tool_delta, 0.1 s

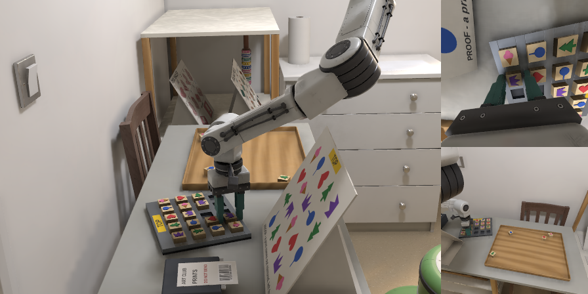R 2 628 1163, 0 100 1, -96 0 -28, 40. Base. Camera 660, -1 36 93, 100 3 0

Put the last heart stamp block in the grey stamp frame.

R499500494500500499500 B500500500
